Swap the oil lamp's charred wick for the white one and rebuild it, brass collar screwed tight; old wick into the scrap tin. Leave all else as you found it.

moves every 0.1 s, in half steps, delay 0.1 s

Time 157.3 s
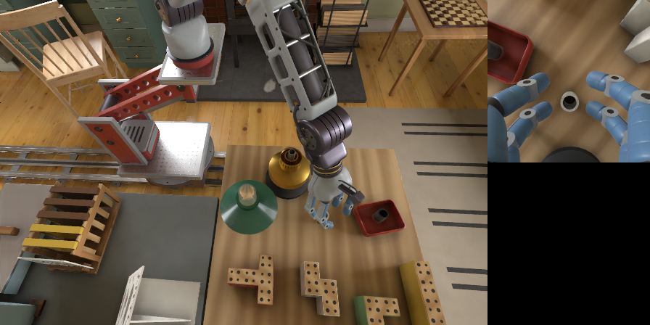C558 R544652306523591466417500444038t518473646i518527646m482527646r482473647e486537389

R500536500
R499532502
R499526502t500503500i500497500m500497500r500503500
R500522500t500505500i500496500m500495500r500505500
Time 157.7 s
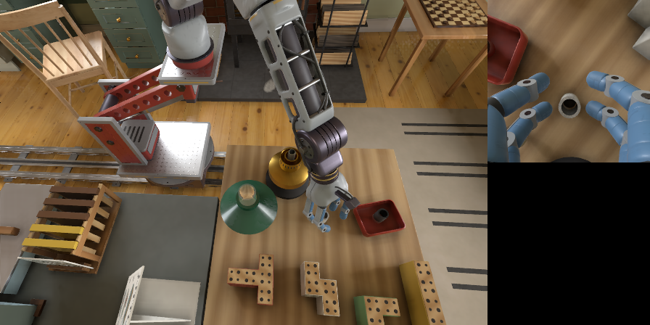C558 R544659306523591466417500444038t518473646i518527646m482527646r482473647e488541387

R500516500
R500508500t500505500i500496500m500495500r500505500
Rt500505500i500496500m500495500r500505500
Rt500505500i500496500r500505500
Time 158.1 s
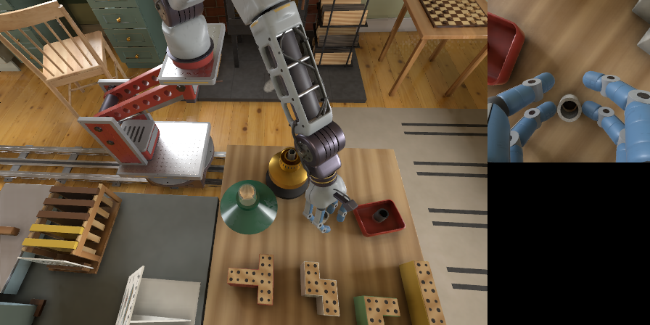C558 R544662306523591466417500444027t518479646i518522646m482522646r482478646e488543386

R500500500t500505500i500496500m500495500r500505500
Rt500505500i500496500m500501500r500499500
Rt500505500i500496500r500499499
Rt500505500i500496500
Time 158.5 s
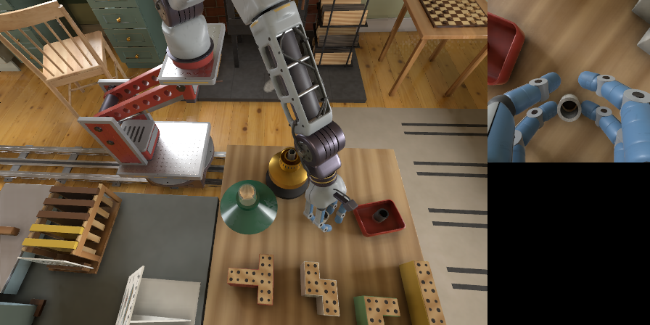C558 R544662306523591466417500444016t518485646i518518646m482521647r482480647e489543386

Rt500505500i500496500
Rt500505500i500496500m500499500
Rt500505500i500496500r500499500
Rt500505500i500496500
